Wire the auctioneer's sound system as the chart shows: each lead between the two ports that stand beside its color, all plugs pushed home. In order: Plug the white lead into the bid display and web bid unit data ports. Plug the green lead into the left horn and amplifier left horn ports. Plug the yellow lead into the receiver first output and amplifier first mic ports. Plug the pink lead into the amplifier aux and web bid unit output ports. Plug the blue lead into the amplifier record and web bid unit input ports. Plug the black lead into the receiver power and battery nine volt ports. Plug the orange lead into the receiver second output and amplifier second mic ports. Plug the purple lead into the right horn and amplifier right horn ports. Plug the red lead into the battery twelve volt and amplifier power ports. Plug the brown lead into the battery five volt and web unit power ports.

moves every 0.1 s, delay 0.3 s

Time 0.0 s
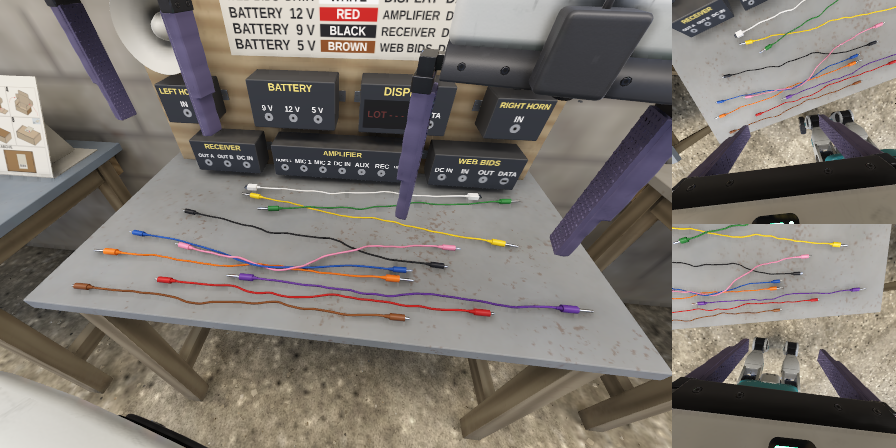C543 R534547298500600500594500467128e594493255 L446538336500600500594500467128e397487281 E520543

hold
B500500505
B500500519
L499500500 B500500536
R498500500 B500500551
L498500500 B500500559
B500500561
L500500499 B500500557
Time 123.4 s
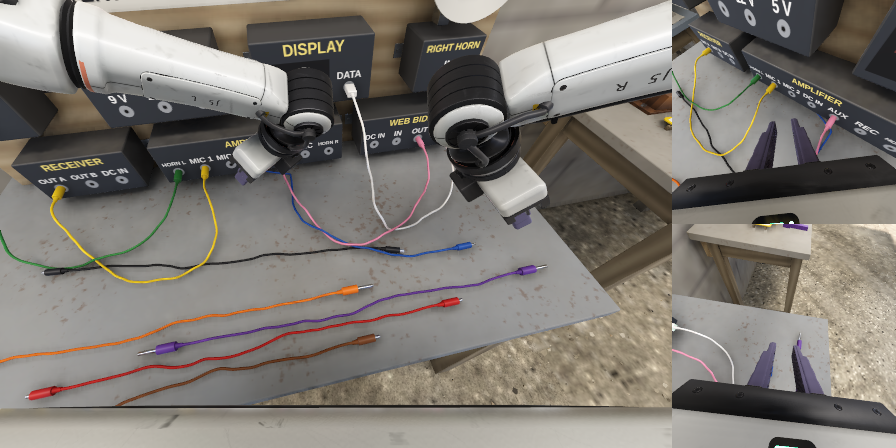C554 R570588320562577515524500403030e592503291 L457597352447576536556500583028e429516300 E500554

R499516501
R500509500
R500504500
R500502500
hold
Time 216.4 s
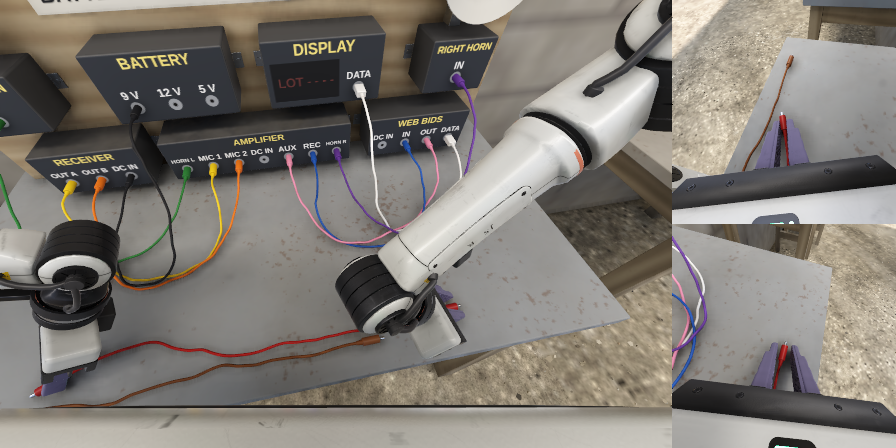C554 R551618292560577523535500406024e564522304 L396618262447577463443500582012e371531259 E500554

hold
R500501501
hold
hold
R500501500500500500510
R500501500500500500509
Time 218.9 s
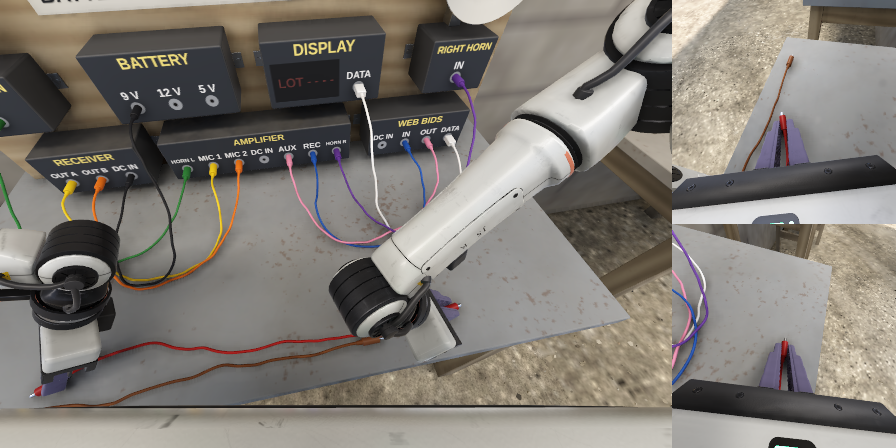C554 R549618292560576523535500406011e562522304 L395618262447577463443500582012e371531259 E500554

R499497504 L499498504
R498492509 L499493509
R495484515 L499484516
R493477521 L500477522
R492473525 L499474527
R491472527 L499472529
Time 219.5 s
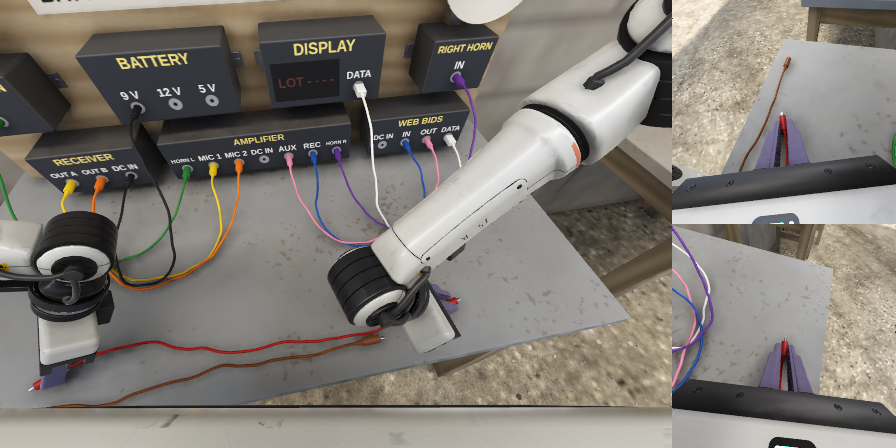C554 R548616294560577522535500406011e563521304 L395616265448577463443500582012e371531259 E500554

R490472526501499500500 L499471528500501500500
R490473524501497501500 L499473527500503501500
R488477521501494501500 L500477523500507501500
R486481517501492502500 L502479519500512500500e507486507
R484484513502490503500 L503482515500515500500e506486505
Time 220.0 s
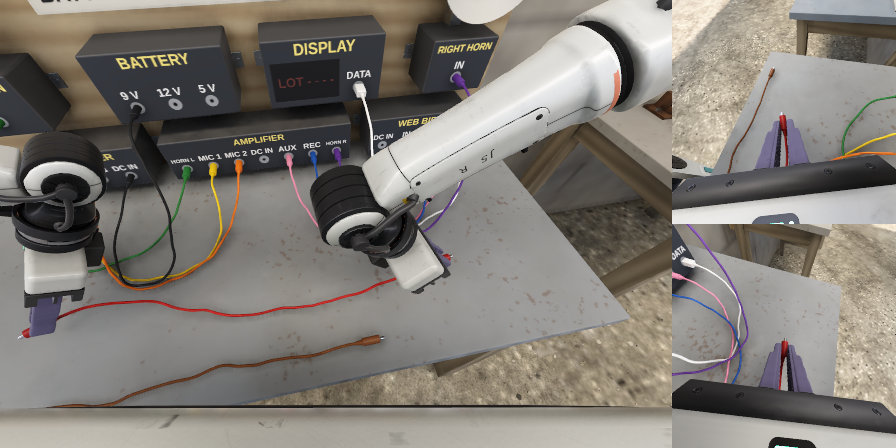C554 R543601308560577523536500407011e567511301 L395601280447577464443500582012e373525262 E500554

R484486511503488503500 L504484513500517500500e504491503
R484487511503488503500 L504484513500518500500
R482486511502488504500 L504484514500518500500
R483486511502488504500 L505484514500517500500e504487500
R483487510502487504500 L505484514500517500500e504483498
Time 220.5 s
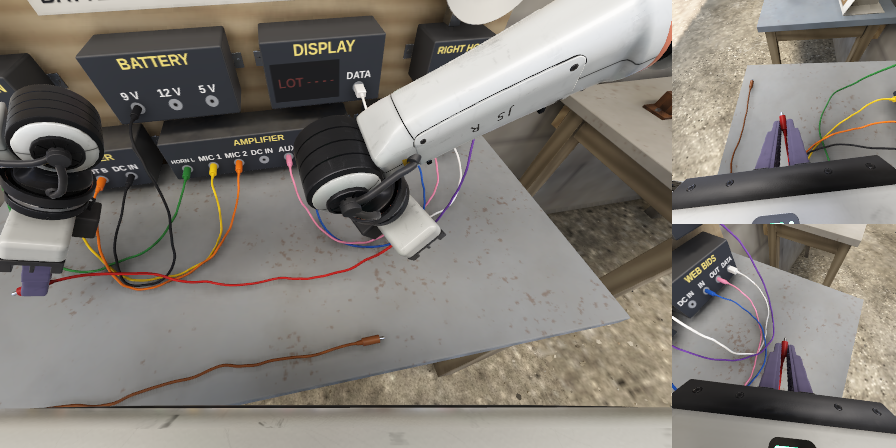C554 R535591316551578536552505415011e567505299 L396590290440577479467500594012e376519265 E500554

R483486510502487504500 L505484513500518500500e503485496
R483486510502488504500 L505484513500518500500e501491495
R483486510502488503500 L506485513500517500500
R482486510502488503500 L506485514500517500500
R482487510502488504500 L506484514500518500500
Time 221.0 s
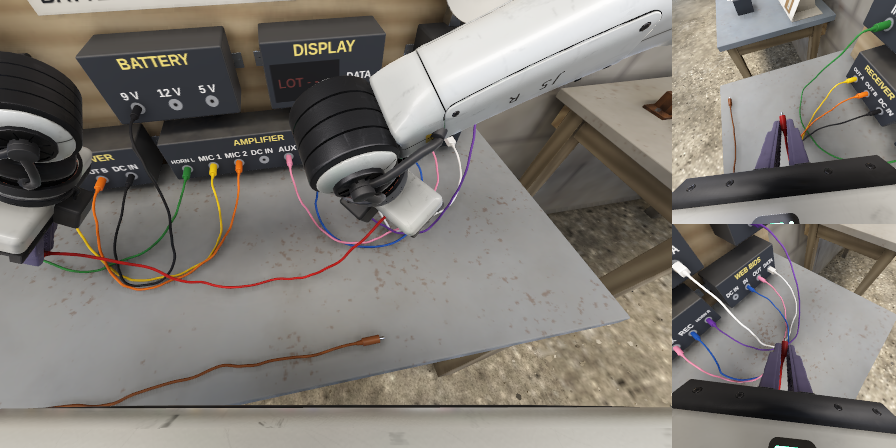C554 R525583322534580549570513430011e570500296 L399581297436577500501500600012e377512264 E500554

R481490510502487504500 L507485515500518500500
R478496512502487503500 L509488518500517500500
R475503515503488503500e497503502 L512491521500517500500
R471510517502488504500e494507505 L515494524501518500500
R469515518502487504500 L516496526501518500500
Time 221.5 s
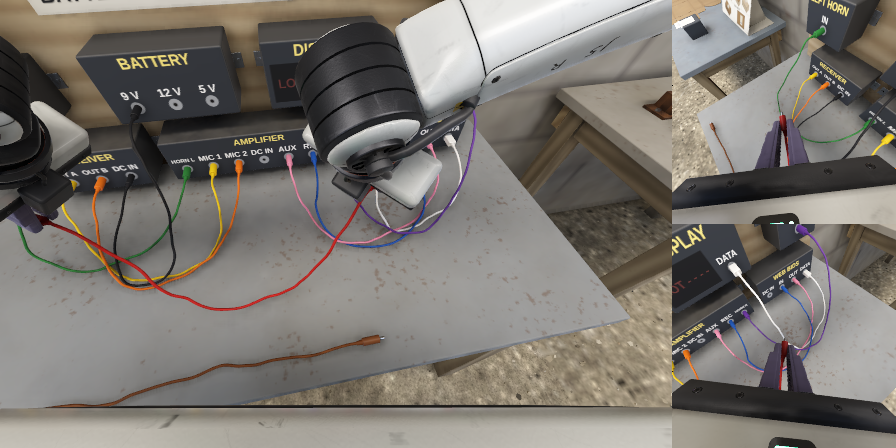C554 R515577327516580558584520449011e574498295 L402573305440577522534500594012e375510260 E500554

R468517519502487504500 L517497527500518500500
R468518518502488504500 L518497528500518500500
R468517518502488504500 L518496527500518500500
R467517518503487504500 L517496527500518499500
R468517518503487504500 L518496527500518499500
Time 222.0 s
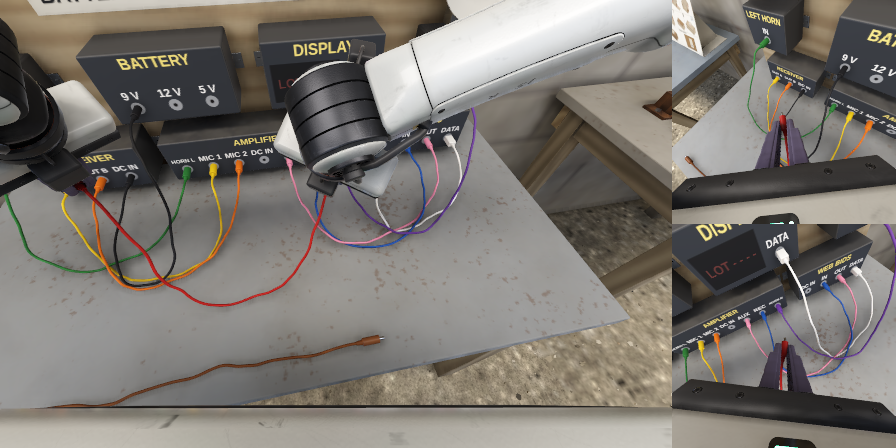C554 R498584337497578562592527471011e571503298 L411570319450577541564501577012e376509261 E500554

R467518517502487504500 L518496526501517500500
R468518518502488504500 L518496526501518500500
R468517518502488504500 L518497526500518500500
R468517517502487504500 L518497526500517499500
R470517517502488504500 L518497525501517499500
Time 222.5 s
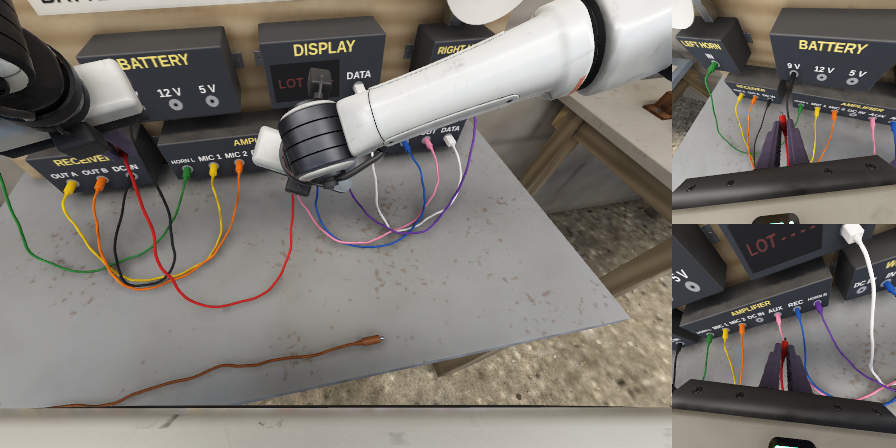C554 R480593347477575562594534494011e565513302 L421568334467577555586501551012e377509262 E500554

R474517519502490504500 L514500525501514500500
R479516520501493503500 L509504525500511500500
R487514520500496502500 L503507523500506500500
R493512519500498501500 L499509519500502500500
R497508514 L498508513501501500500
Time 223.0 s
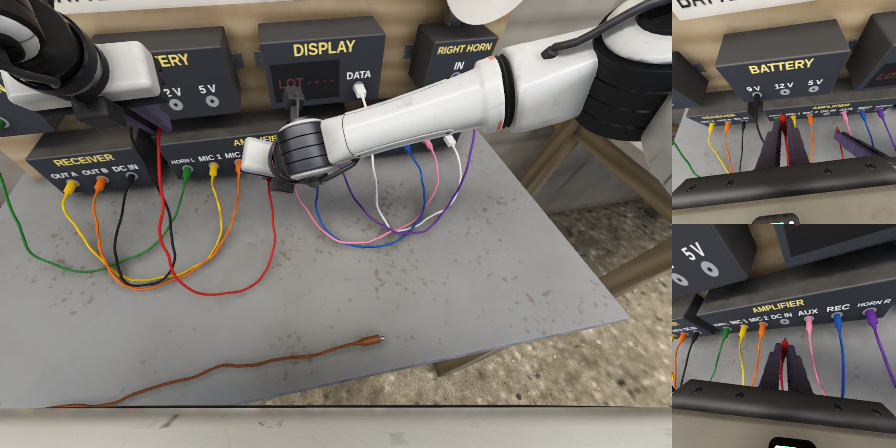C554 R464603357459570558590540515011e560524304 L429567349485577562597500523012e377511264 E500554

R498504508 L499504508
R499502503 L499501504
R500501502 L500501502
Le501495499
Re498498500
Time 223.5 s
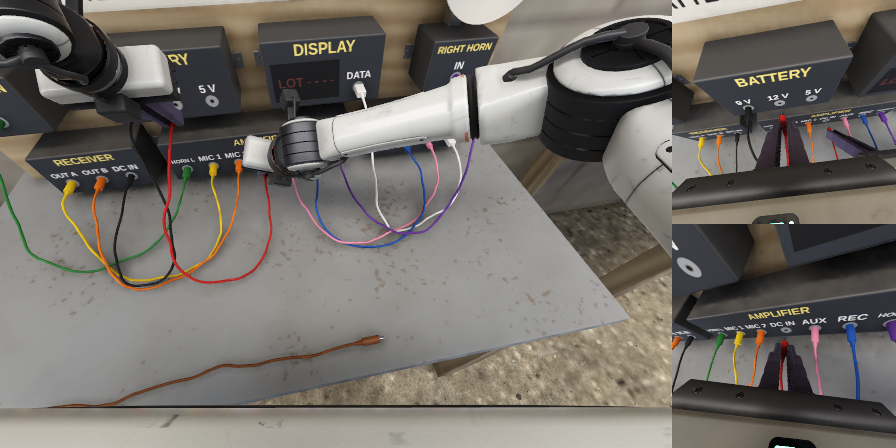C554 R460607364457570557589541518011e555530305 L429570357488576563598500519012e379513267 E500554

R500500500
hold
hold
hold
R499500504 L498499503504500501500
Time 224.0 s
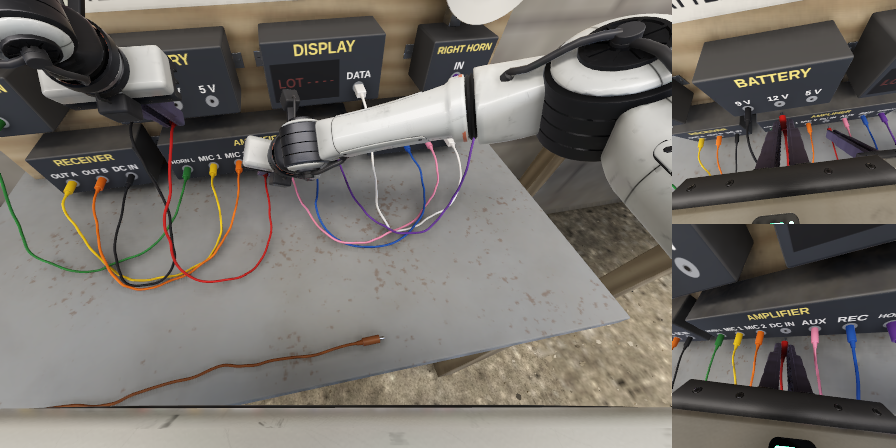C554 R460608365457570557590541518011e554530305 L429571357488576563598500519012e379511267 E500554

R497499508 L496498506509500501500
R497499510 L496498508507500501500
R498500510 L497499509503500501500
R499500509 L499500509
R499499508501500500500 L499500508
R499500507
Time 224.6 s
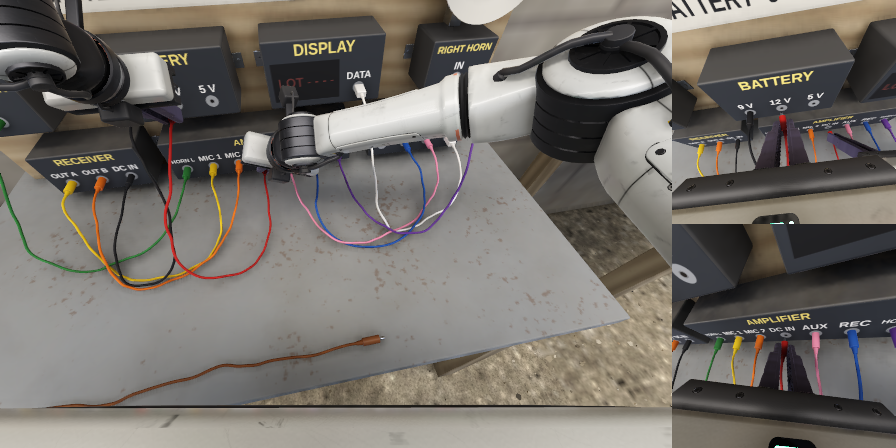C554 R459607368457570557590541518011e553530304 L428570360487571570598500519012e378513267 E500554

hold
hold
R499499510 L498498507502500500500
R498499514502501500500 L498498511
R498498517503501501500 L497498513502500500500
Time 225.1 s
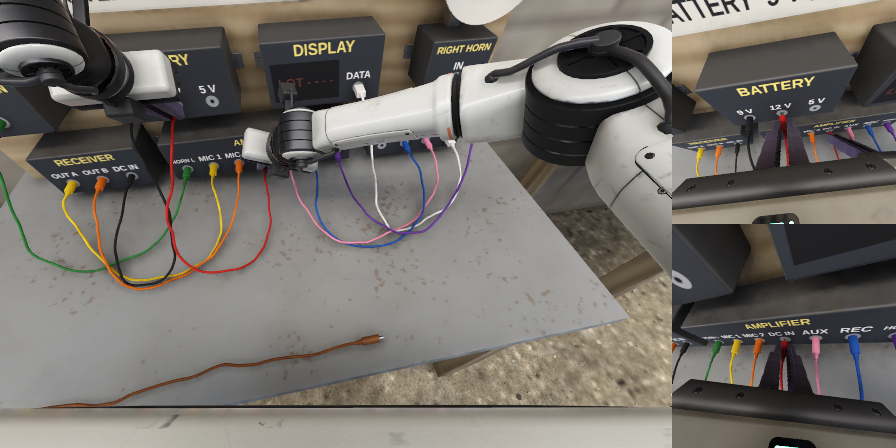C553 R459608370457570556590541518011e551531305 L427570362486571569598500519012e379513268 E500554

R498498520504501501500 L497498515503500501500
R498497517504501501500 L498498513
R498497517
hold
hold
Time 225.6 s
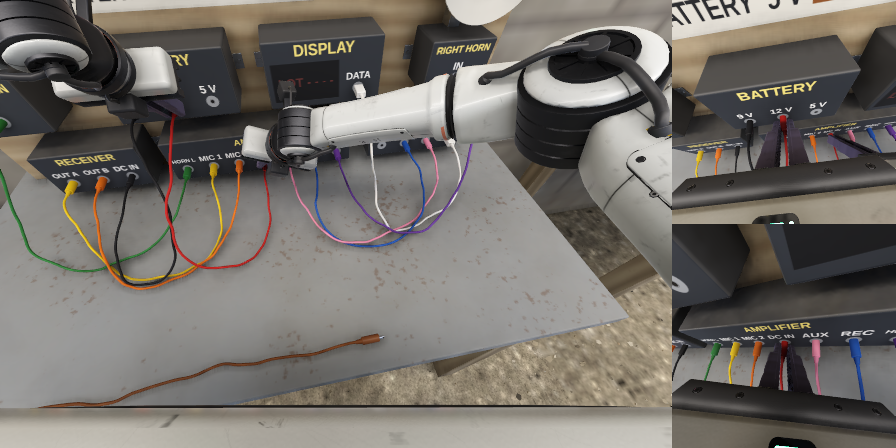C553 R458608372457571556590540517011e550532305 L427570365486570570598500519012e380513270 E500554

hold
R499498508503501501500 L499499506503501499500
R500499502502500501516 L500500501501501499516
R501499500501500501500 L500500500
hold
hold
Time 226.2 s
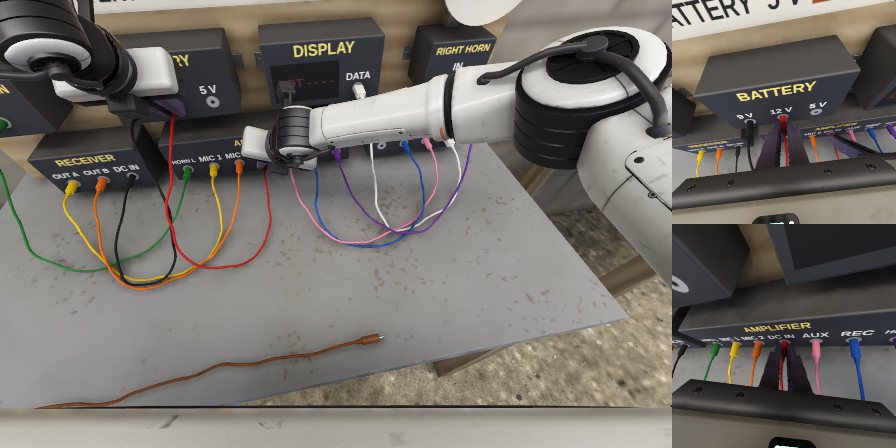C553 R458608371458571557590540517011e550531305 L427570364486570570598500519011e379513269 E500554

hold
hold
R500500499 L500499499
R502497496 L501497495
R505493492500500500503 L502493491
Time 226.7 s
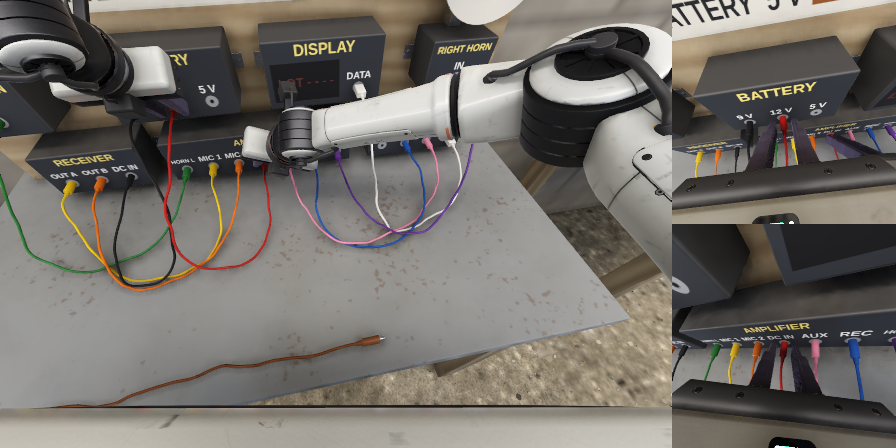C554 R459608371457570557590541517027e551531304 L427570364487570570598500519027e379513268 E500554

R509487485 L502488483500499500500
R514483479499502500500 L501485477500498500500
R520483476499506499500e517478498 L495489475500496500500
R524486474498510498500 L488496476499494500500
R528489474497513497500 L481504478499491500500
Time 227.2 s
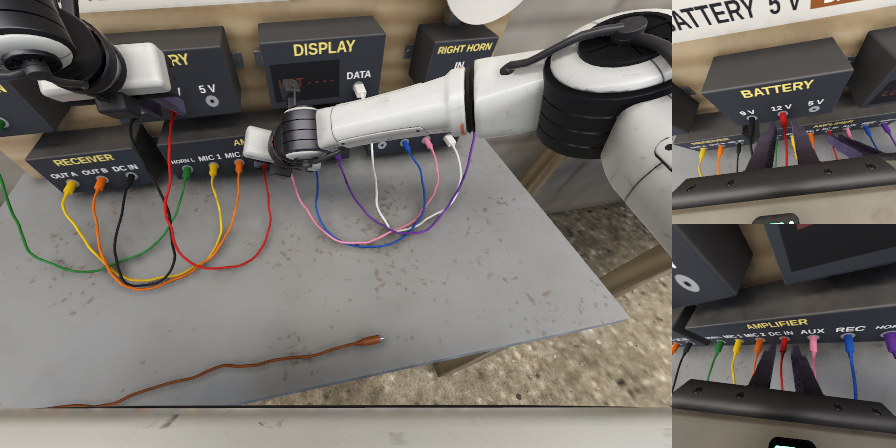C554 R461604367457570557590541518030e555528304 L428567359487570570598500519027e378513266 E500554

R531491474497516496500 L477508479499489499500
R532493474496518496500 L475511480499489499500
R532493473496518496500 L474512480499489500500e492505487
R533493473496518496500 L474512480499488500500
R533493473496518496500 L475511480499488499500
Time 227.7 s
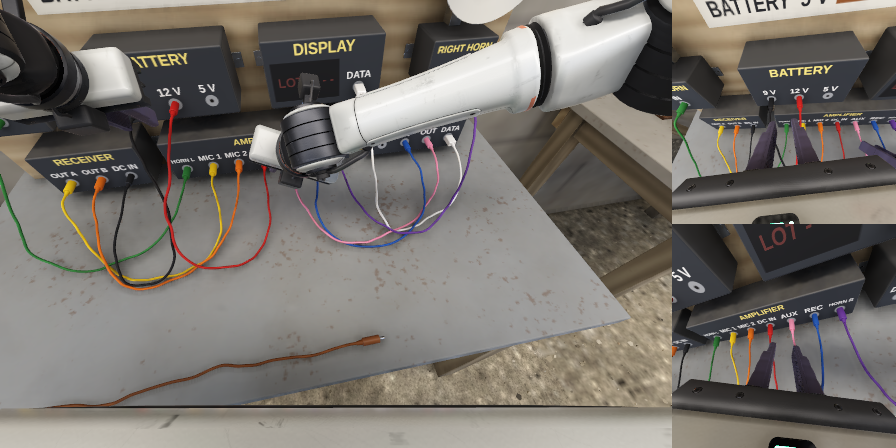C554 R475597353472573562593538498030e563517303 L420565346478571567595499532027e373514259 E500554

R533493473496518496500 L475512480499488499500
R533493472496518496500 L475512480499488500500
R533493472497519496500 L475512480499489500500
R532493472497519496500 L475511479499489499500
R531492471496518496500 L476511479499488499500
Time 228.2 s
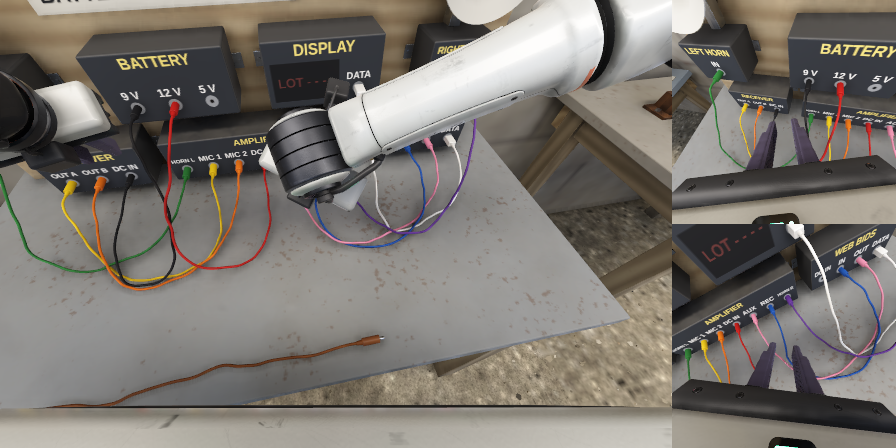C554 R493592339498578562588531465030e564510301 L406572335465572560585498552027e369519251 E500554

R530492470496518496500 L477511480499488500500
R527493469496519496500 L481511481499488500500
R522494468496519496500e492494498 L485512481499488500500
R519494468496518496500e490493497 L488512482499489499500
R516494468496517496500e489488495 L490511482499489499500
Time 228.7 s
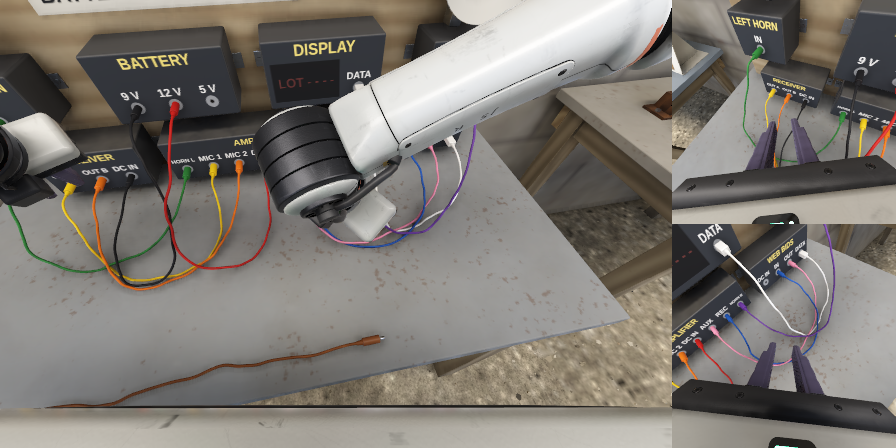C554 R512587321525581553571522433030e563505299 L392579323452573549570498571027e365526242 E500554

R515494467496518496500e487483492 L491511481499488500500
R515494467496518496500e487480490 L492511482499488500500
R515493467496518497500e490481489 L492511482499489499500
R514493466496518497500e494488493 L492511482499489499500
R514494466496518496500e497495497 L492512482499489499500
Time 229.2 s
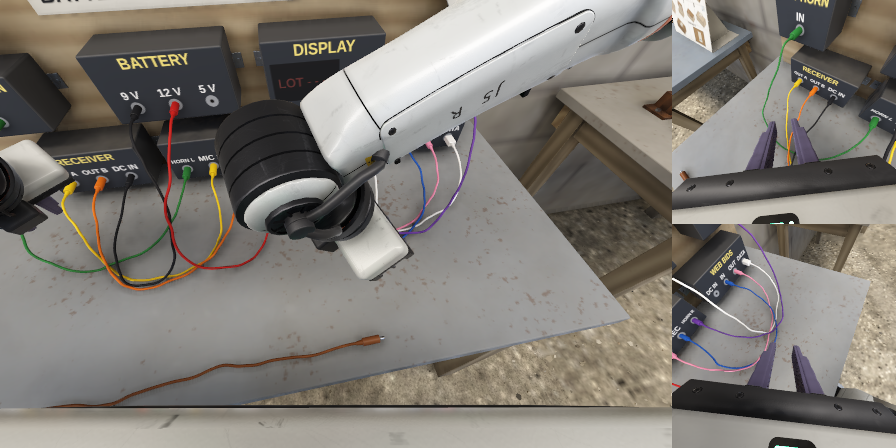C554 R521584305544582537548514413030e559500297 L386585313444574537554499584027e365528242 E500554

R514494467497518496500 L492512482499488499500
R514493467497518497500 L492511482499488499500
R513493467496517497500 L492511482499489500500
R512494469496516497500 L493510483499490500500
R510494473497515497500 L494509485499491499500
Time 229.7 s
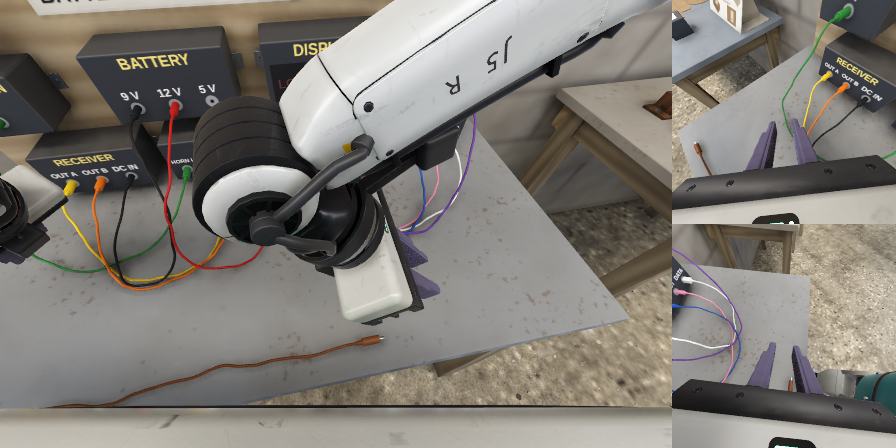C554 R529580287558580515516506402030e556494293 L382591303439576523535499594027e365529241 E500554

R507496480498511498500 L496507489499493499500
R505498487498507499500 L497504493500495500500
R502499494499503499500 L498502497
hold
L500500500
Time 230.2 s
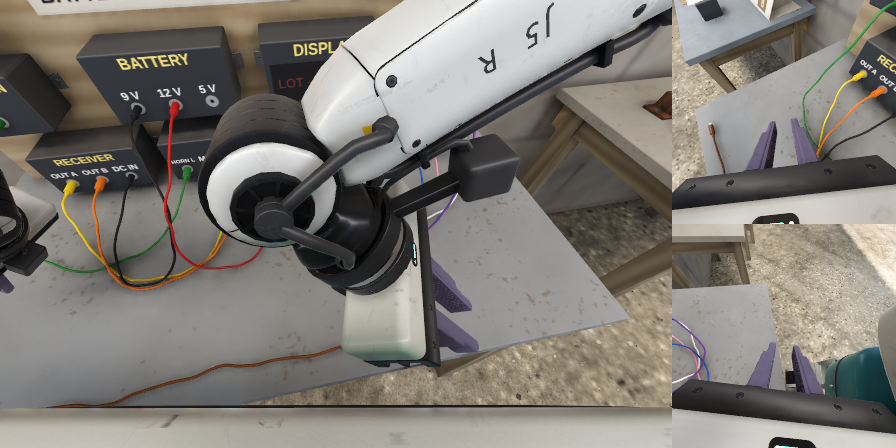C554 R536577271563577493488501401030e559493293 L378596295437577511517500599027e364531240 E500554

hold
B500500501
R500500500 B500500509
B500500524
L499500499 B500500541
B500500554
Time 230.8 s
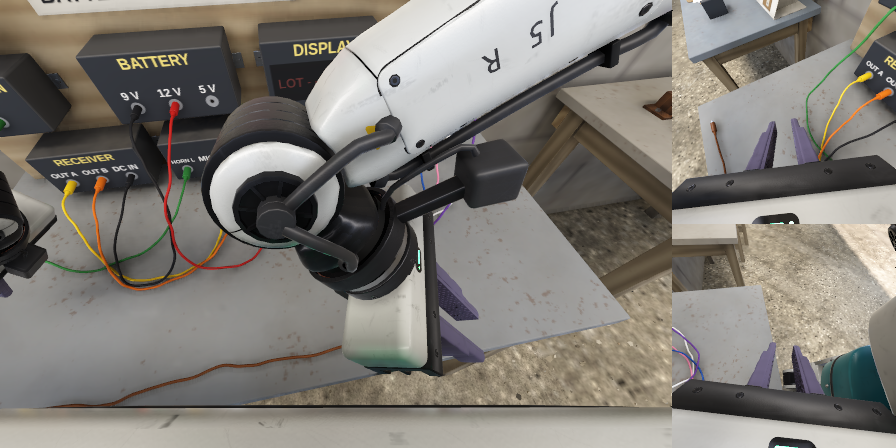C554 R536577270564577491486500401030e559493293 L378597294436577510515500599027e364531239 E500554

L499500499 B500500562
B500500565
B500500563
B500500556
B500500545
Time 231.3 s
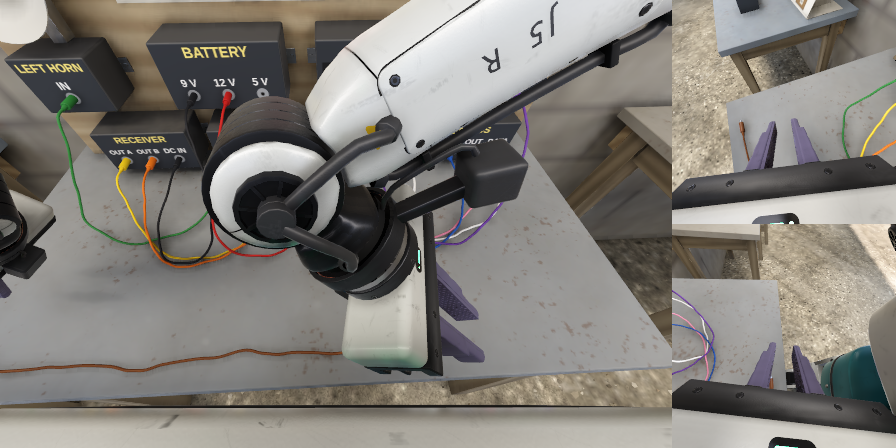C554 R536577270564577491486500401030e559493293 L378597293437577510515500599027e364532239 E500554

B500500530
L501500501 B500500513
R501500500
L501500501
hold
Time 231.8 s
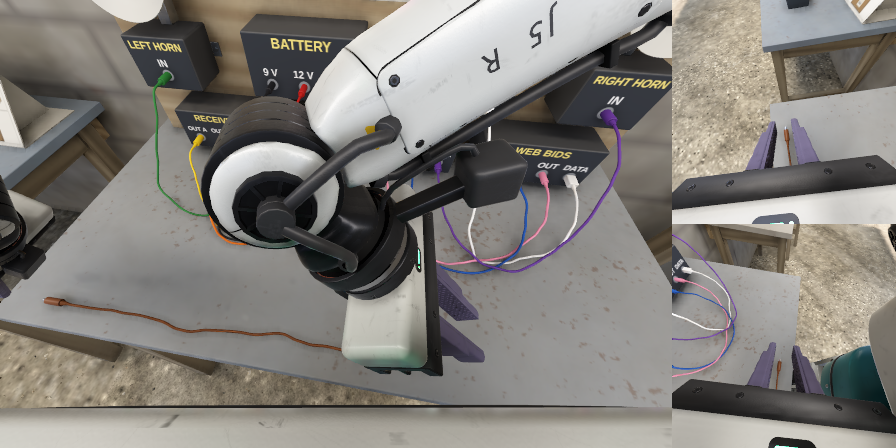C554 R536577270564576491486500401030e559493293 L378597293437577510515500599027e364532239 E500554

hold
hold
R500506500 L500501500
R500514500 L500502500
R500524500 L500504501
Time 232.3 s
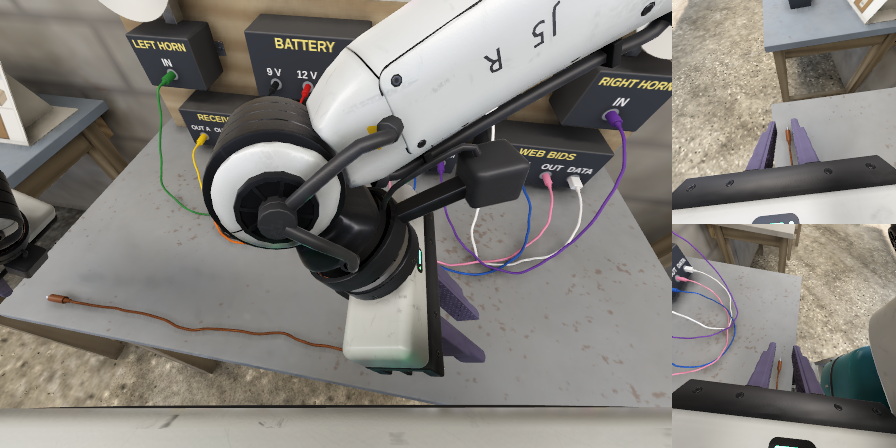C554 R536577270564577491486500401030e559493293 L378597294437577510515500599027e364531240 E500554

R500533501 L501505501
R501537501 L501507501
R501536500 L501509501
R500531500 L500509500
R499524500 L500508500
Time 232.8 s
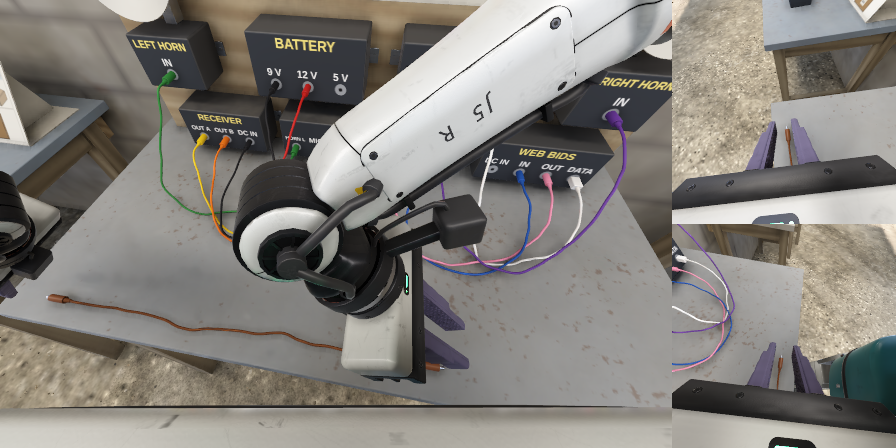C554 R536589270564576491486500401030e555498296 L378599294436577510515500599027e365531240 E500554

R499515501 L500506500
R500508501 L500504500
R500504500
R500502499500501500500
hold
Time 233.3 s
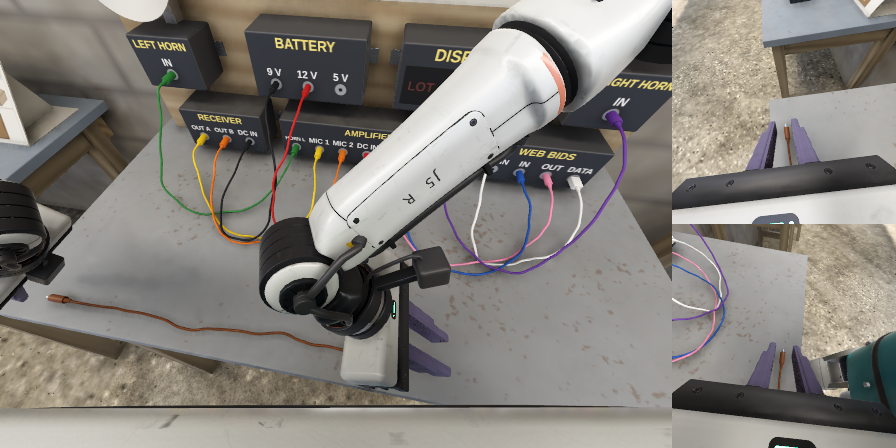C554 R536603270564576491486500401030e550508299 L378603294436577510515500599027e365532242 E500554

R500501500
hold
hold
hold
R500507500500503500496 L500508500500500500497
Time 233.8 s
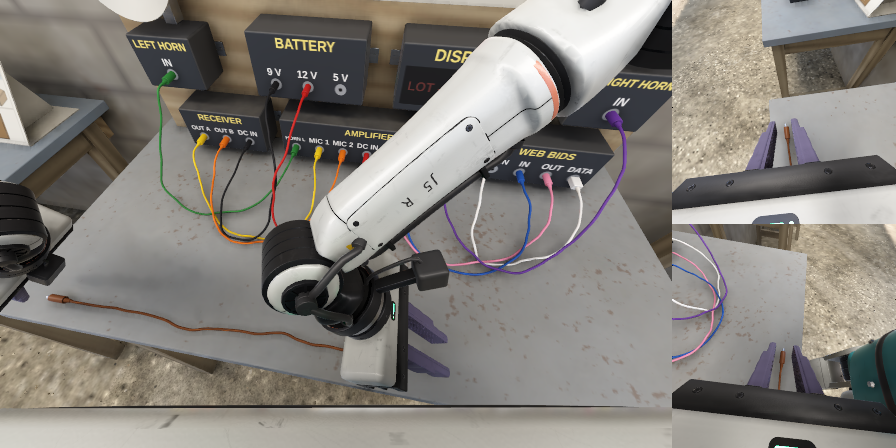C554 R536603270564576490485500401030e550508299 L378603294436577510515500599027e365532242 E500554

R499515499500507500500 L500517501
R499521499500509500500 L500522501
R499523499500509501500e500514504 L501523501
R499521500501506501500e496510502 L500521500
R500517500e496509502 L500517500e501506504
R500513500 L500513500
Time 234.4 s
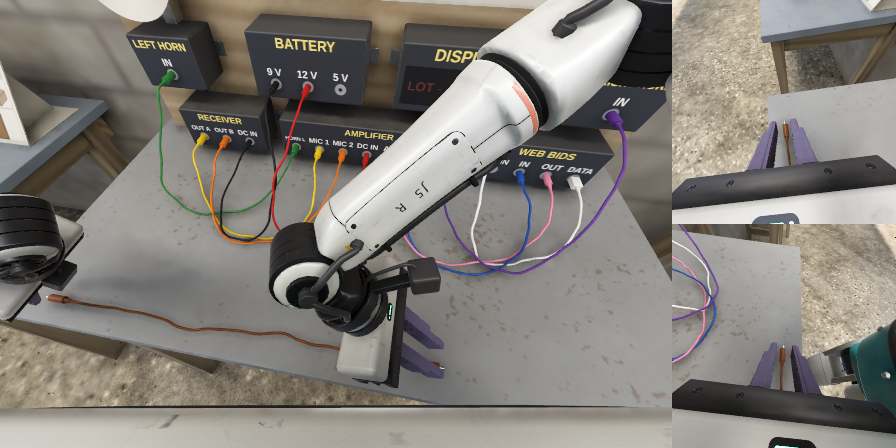C554 R536609270563576485476500403026e550513301 L378609294436576509515500599024e365532244 E500554

R500510500500500500500 L500510500
R500505500 L500505500
hold
R500501500500500500474 L500501500500500500476
hold
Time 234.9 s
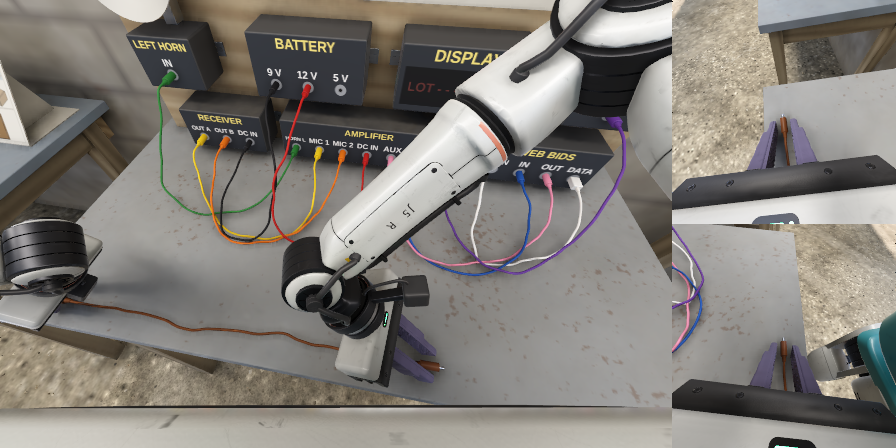C554 R536618269562577482471500404026e548518302 L378618295436576510515500599024e366535248 E500554

hold
L500501500
hold
hold
hold
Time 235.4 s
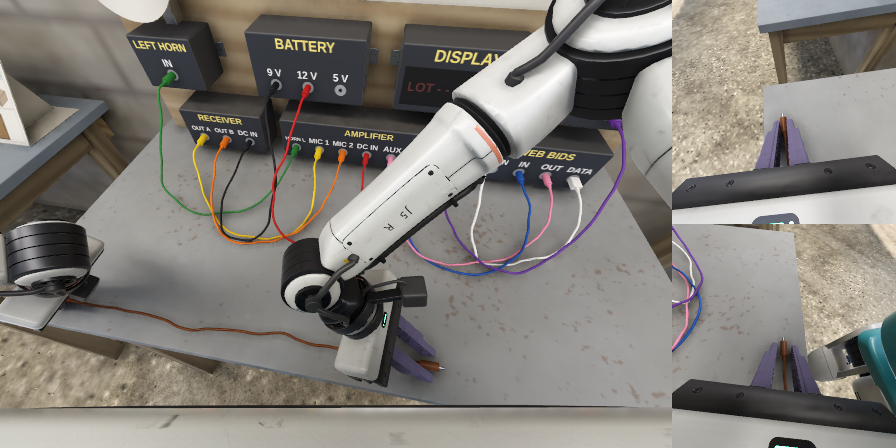C554 R536619269562576481471500404014e548518302 L378619295436576510515500599011e366535248 E500554

hold
R499495501 L501496499
R498489502 L503490499
R497480502500499500500 L507480501500501500500
R497474503500498500500 L511473502500503500500
R501473506500494500500 L518472506500505500500
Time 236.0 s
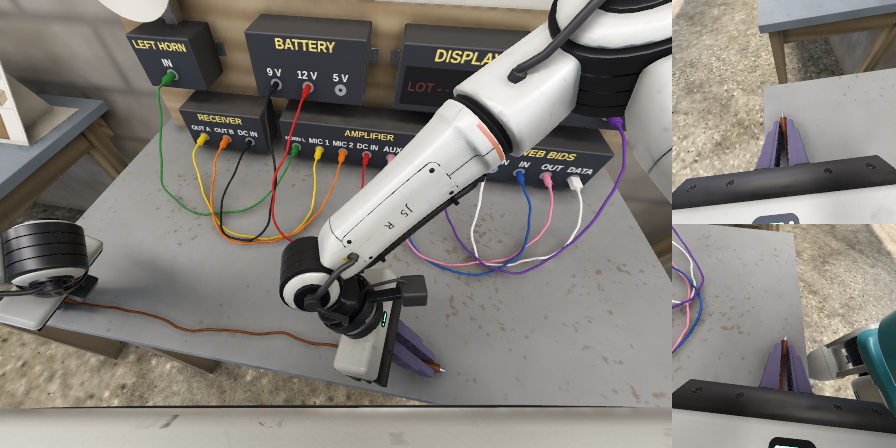C554 R536617269562576482471500404011e548518302 L379617294436576510515500599011e366535248 E500554

R506475511500491500500 L525474512499508500500
R513479515499487500500 L532479517499512500500
R517482518499484499500 L537482521500515500500
R518484519500483499500 L539484522500516500500
R518485519499483500500 L539484522500515500500
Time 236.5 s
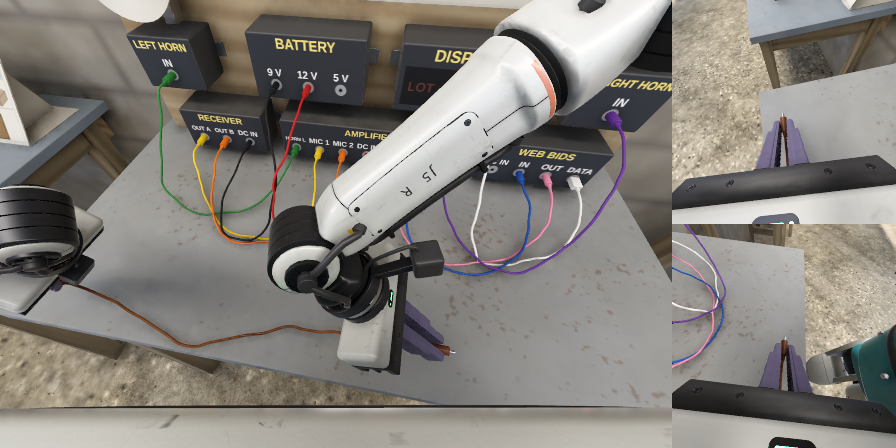C554 R537604274563577489482500402011e552509300 L389604298438577516526500597011e367532250 E500554

R518485518498483500500 L540484522500516500500
R518485518498483500500 L541484522500516500500e519484527
R517485518498483501500e525485490 L541485522500516499500
R517485518497483501500e529486489 L540485521500516499500
R517486517496484501500e532490489 L539485520500515499500
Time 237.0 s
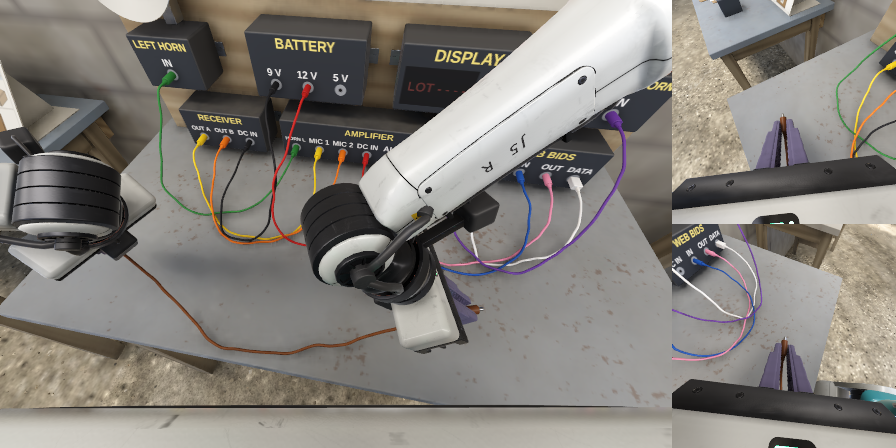C554 R546595284563577508514498401011e561501297 L410594311445577534553501585010e376526267 E500554

R516488516495485502500e535493488 L538485521501515500500
R515492516493485503500e537497487 L537486520501515500500
R515495515492484503500 L536486519500515500500
R514499514492484503500 L537486519500514499500
R514503514493485504500 L536486518500514499500
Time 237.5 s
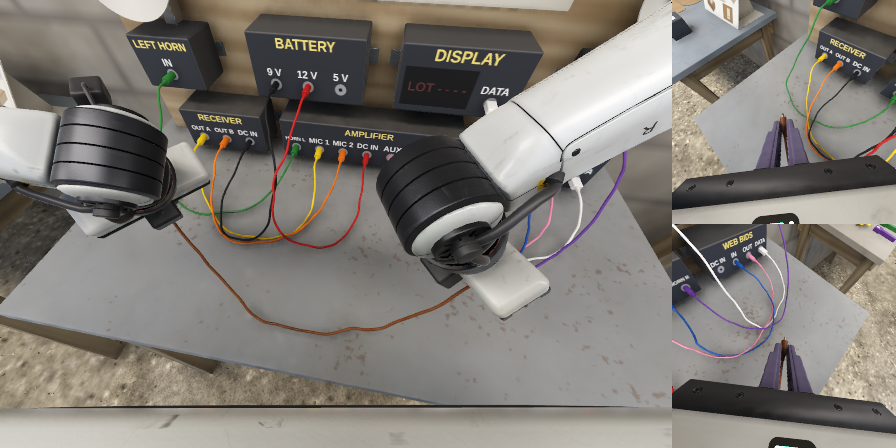C554 R555587294556581520545492411011e579494291 L432586322458577548576501565011e387518279 E500554

R514507514493486504500 L535486518500514500500
R514509514493486505500 L536486518500514500500
R514509515493485505500 L537486518500514500500
R514510515495485506500 L538485519501515499500
R514510516497484506500 L539485519501516499500
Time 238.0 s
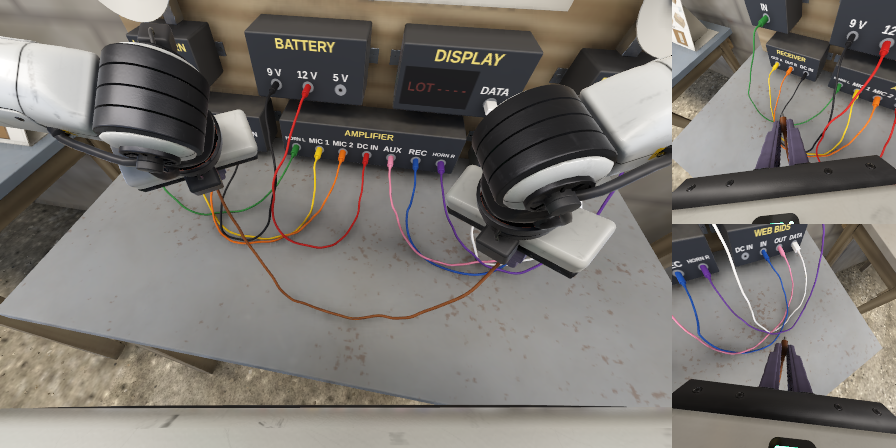C554 R564589302541588522571484431011e605500281 L454577334474577558592501540011e398512287 E500554

R515510516499484505500 L541484519500516500500
R515510517502484505500 L542484519500516500500
R515510518505484505500e531530468 L541484520501516499500
R515509519507484504500e528536467 L538485519501515499500
R514508520508485503500e523532467 L536487517500514499500
